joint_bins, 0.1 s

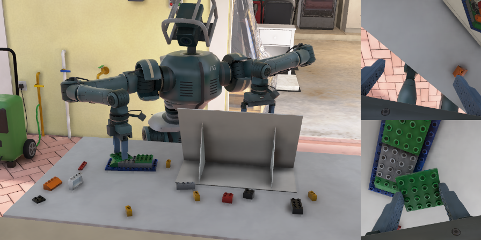R joints 74 86 -68 114 -89 96 -72, 364 -414 77, 0 0 -100, 98 18 0, 57. L joints 117 41 -104 115 -70 85 -109, 388 138 140, -1 -1 -100, 0 -100 1, 110. Torso joints 224. Base. Camera 1867 -756 737, -88 34 -33, 36 93 1

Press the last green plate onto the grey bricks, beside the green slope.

127 131 128 134 129 127 146 109 128 128 128 128 128 128 128 255 128 128 128 128
